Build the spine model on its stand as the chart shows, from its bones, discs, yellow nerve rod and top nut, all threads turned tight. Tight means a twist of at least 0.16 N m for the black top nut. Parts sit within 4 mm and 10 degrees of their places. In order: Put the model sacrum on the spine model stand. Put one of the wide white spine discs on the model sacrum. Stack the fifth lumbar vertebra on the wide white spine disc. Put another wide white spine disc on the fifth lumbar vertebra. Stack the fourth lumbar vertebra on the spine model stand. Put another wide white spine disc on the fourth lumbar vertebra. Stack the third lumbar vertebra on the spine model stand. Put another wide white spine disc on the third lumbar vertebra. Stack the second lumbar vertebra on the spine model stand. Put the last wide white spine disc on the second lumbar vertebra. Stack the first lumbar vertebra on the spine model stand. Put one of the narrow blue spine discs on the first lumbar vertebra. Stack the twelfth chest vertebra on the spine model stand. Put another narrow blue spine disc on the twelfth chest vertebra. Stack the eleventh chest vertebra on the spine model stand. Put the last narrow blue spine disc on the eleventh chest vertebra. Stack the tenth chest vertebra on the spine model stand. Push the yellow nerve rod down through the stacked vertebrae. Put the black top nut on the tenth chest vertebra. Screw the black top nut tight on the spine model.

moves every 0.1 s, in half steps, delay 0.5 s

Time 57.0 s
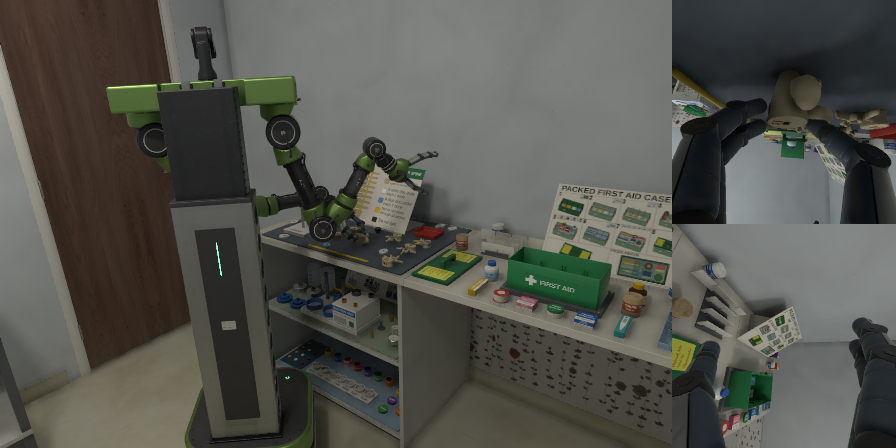C518 R581594662597519512520402497126t500425646i512574647m488574647e478635649 L514662691547570447574501567037t500529645i512475647m488475646e398613670

L498496498t500501501
L496490501
L490472510
L484450520
L477436528t500498500i500498500m500498500
L478432530t500497500
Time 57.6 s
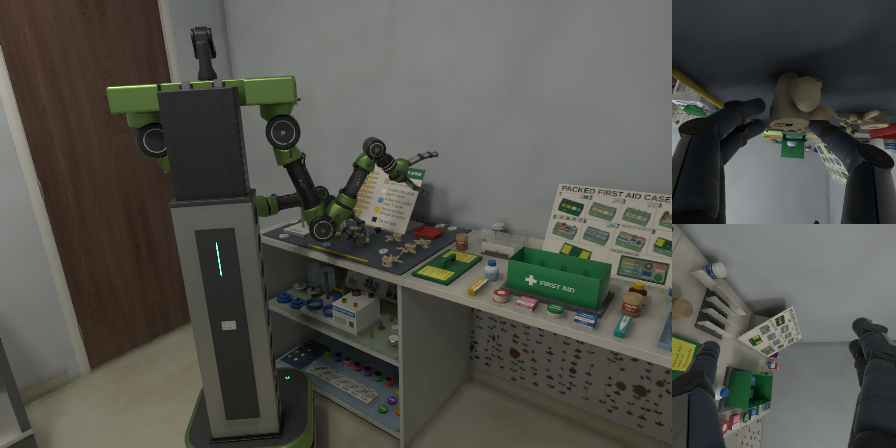C518 R581594662597519512520402497126t500425646i512574647m488574647e478635649 L514662691547570447574501567040t500531645i512474647m488474646e398613670

L482446522t500498500i500498500m500498500
hold
L495486503m500499500
hold
hold
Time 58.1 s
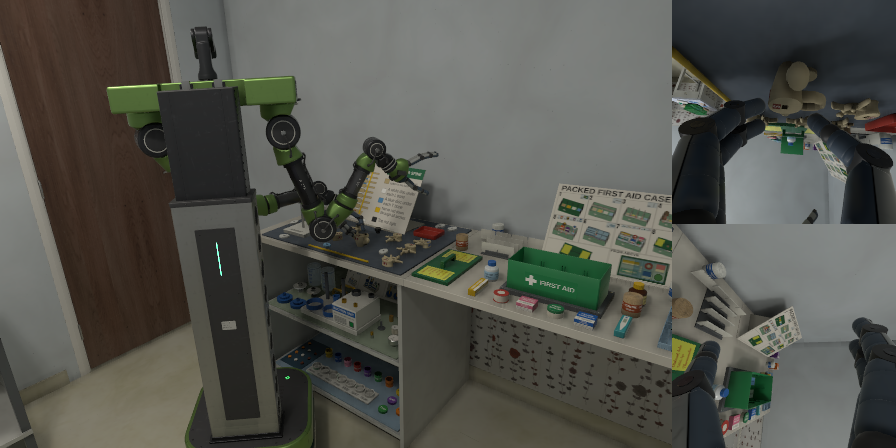C518 R581594662597519512520402497126t500425646i512574647m488574647e478635649 L513657694548570447574501568041t500532646i512474647m488474646e396614671

hold
L485486505495494495500
L472472514489488488500
L456458524482478482500
L444448527478474476500
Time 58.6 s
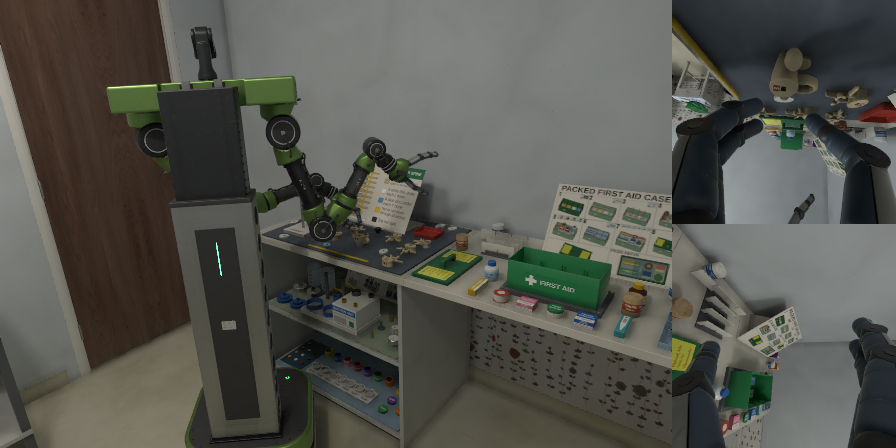C518 R581594662597519512520402497126t500425646i512574647m488574647e478635649 L510649697547570447574501567041t500530646i512472647m488472647e395614672

L437444528476470475500
L434442527476468475500
L434442527474468475500
L432444525474468475500
L432444525474468473500
L430442526474468473500
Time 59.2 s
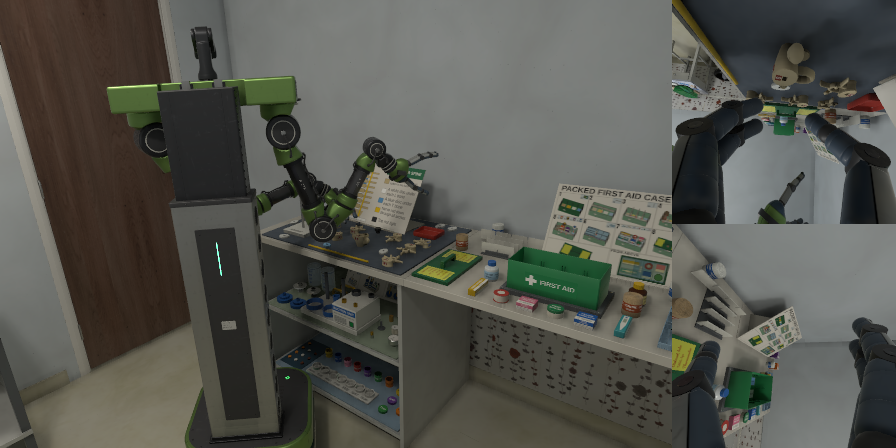C518 R581594662597519512520402497126t500425646i512574647m488574647e478635649 L506644700556563447568501573041t500530646i512471647m488472647e388620671

L430442526475470473500
L430442526475470473500
L430442526475470473500
L430442528475470473500
L429440530474470473500
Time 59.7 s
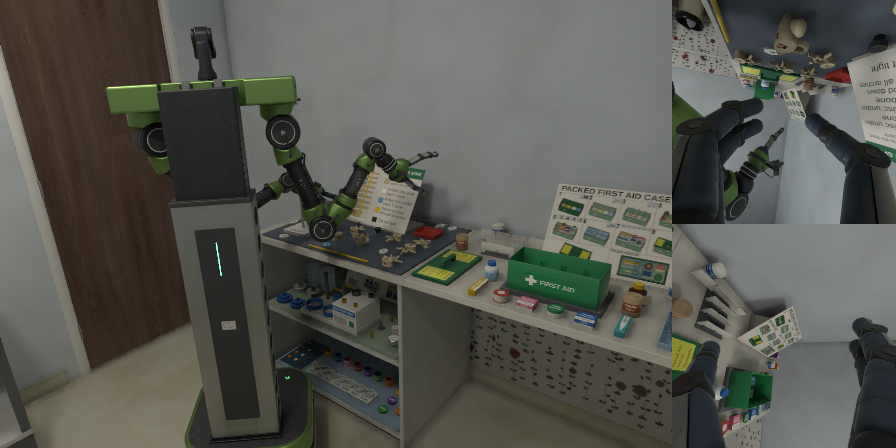C518 R581594662597519512520402497126t500425646i512574647m488574647e478635649 L492631707579540454548505588041t500530646i512471647m488472647e373629666

L429440530474470473500
L427438531475470471500
L425438533475470471500
L424436535475472469500
L424436535475472469500
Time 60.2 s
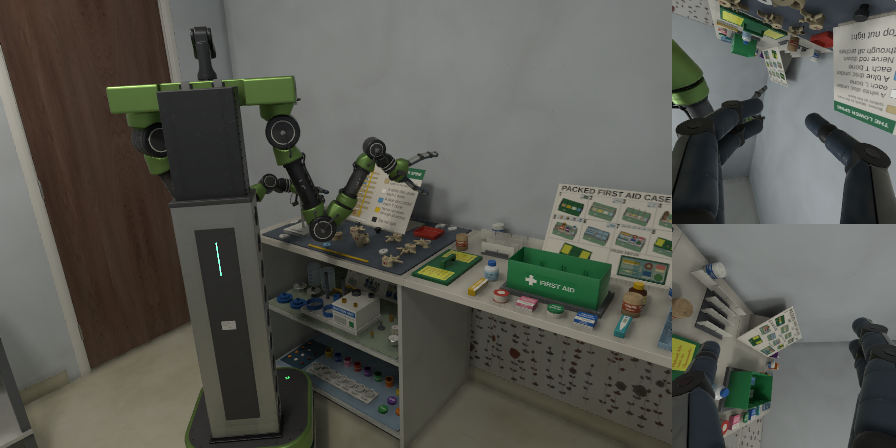C518 R581594662597519512520402497126t500425646i512574647m488574647e478635649 L479620713593518467531514594041t500530646i512471647m488472647e360635659

L422436538477472468500
L420436538475474469500
L419434541475474469500
L417434541475474469500
L415434543476474466500
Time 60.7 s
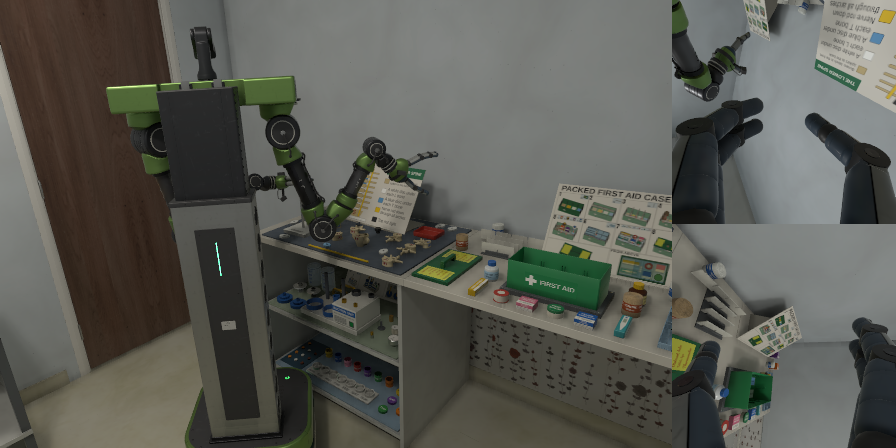C518 R581594662597519512520402497126t500425646i512574647m488574647e478635649 L464607721599495487514528595041t500530646i512471647m488472647e351637653

L415434543476474466500
L414434546476474466500
L414436548476474466500
L415438550476474466500
L413438550476474466500
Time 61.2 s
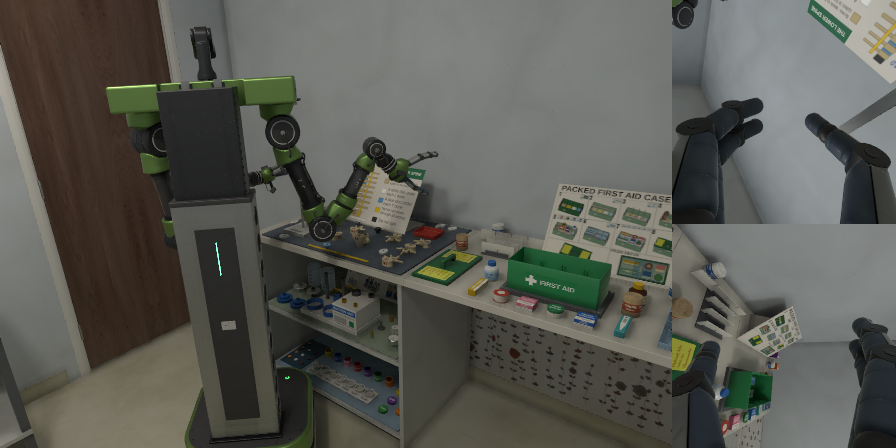C518 R581594662597519512520402497126t500425646i512574647m488574647e478635649 L447591731595471512503545589041t500530646i512471647m488472647e346638648

L413438550476474466500
L413438550476474466500
L413438552476474464500
L415440552476474464500
L415442550478474466500
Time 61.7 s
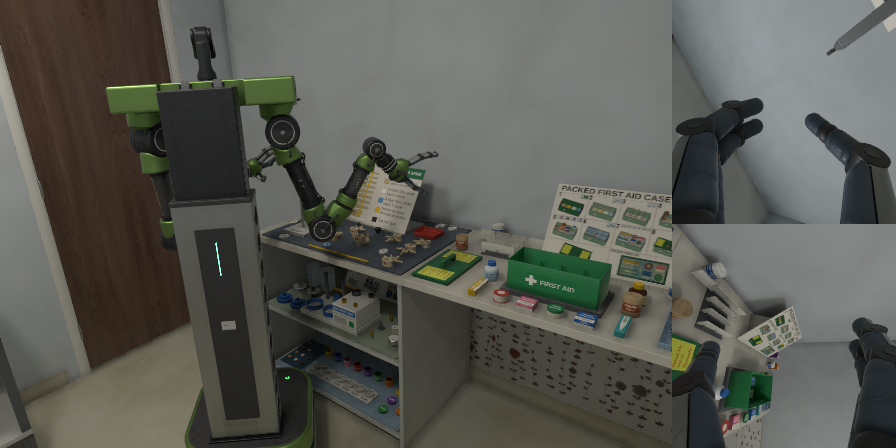C518 R581594662597519512520402497126t500425646i512574647m488574647e478635649 L429578742582454535499560580041t500530646i512471647m488472647e344639647

L416442547478474466500
L416442547478474466500
L420444545480474466500
L427448539483476469500
L439456530484480473500
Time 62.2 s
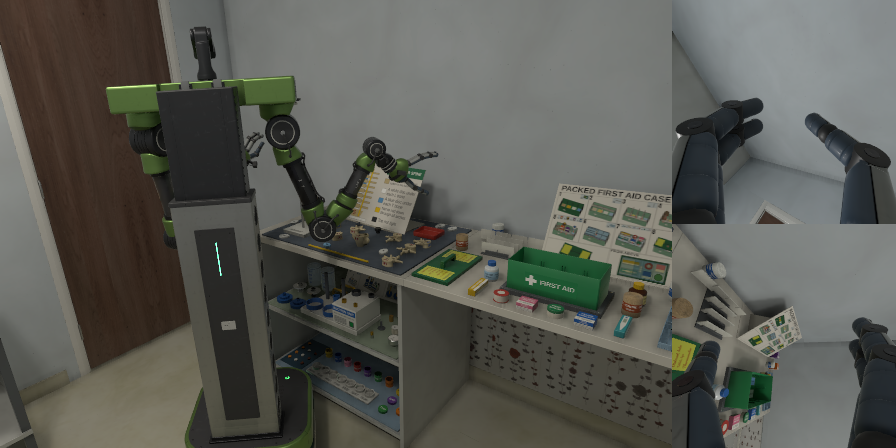C518 R581594662597519512520402497126t500425646i512574647m488574647e478635649 L411565754561445557502573568041t500530646i512471647m488472647e346638652

L459470517490486482500
hold
hold
hold
hold
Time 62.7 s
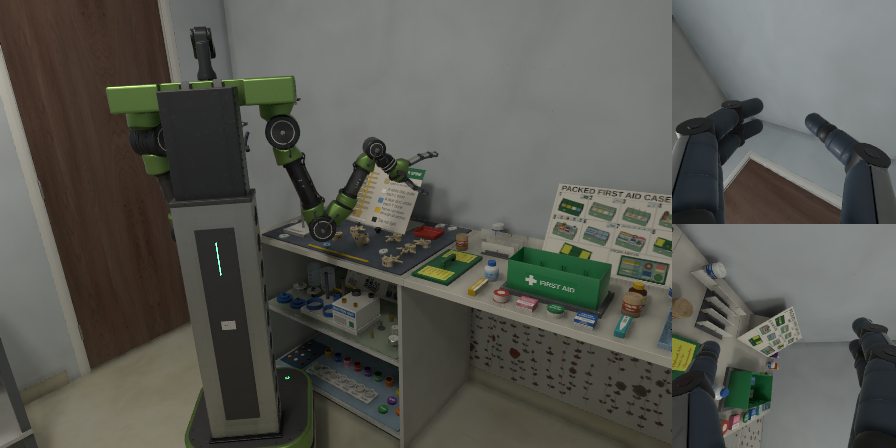C518 R581594662597519512520402497126t500425646i512574647m488574647e478635649 L395554764538444573508581558041t500530646i512471647m488472647e349636662

hold
hold
L498500498
hold
hold
B498497497
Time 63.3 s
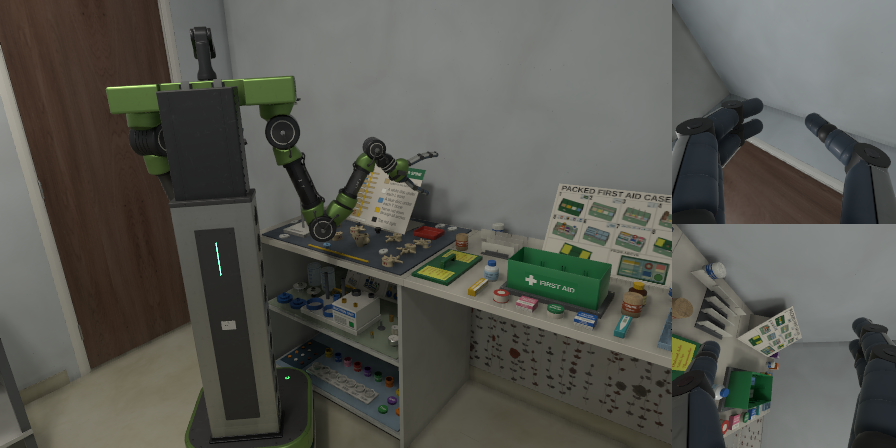C518 R581594662597519512520402497126t500425646i512574647m488574647e478635649 L389550768526445579512583554041t500530646i512471647m488472647e351635666

L499500496 B492489489
B483477478
B475466468
B469459460
B466455456
L500498498 B466454455
B468457458
B472464463
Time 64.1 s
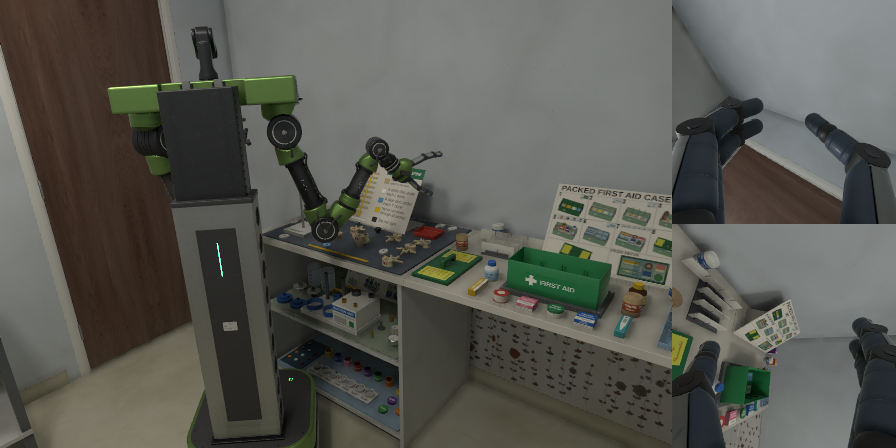C518 R585593653598518508519402497126t500425646i512574647m488574647e484635642 L397551766529445578514583553041t500530646i512471647m488472647e357635664

B479472472
B487483483
B495492492
B497491492
B493480483
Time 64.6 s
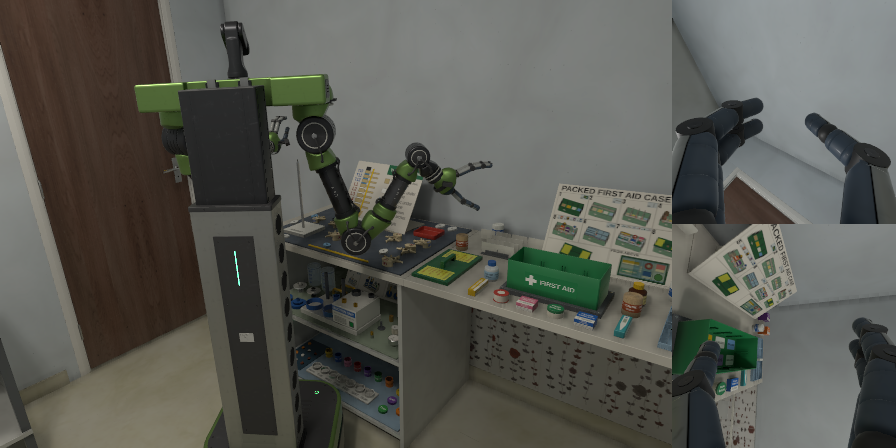C518 R612595607598519494519402493126t500425646i512574647m488574647e510635610 L442550746540445573521583551041t500530646i512471647m488472647e388635652

B487466473
B483456465
B480449459
B478447457
B479449458
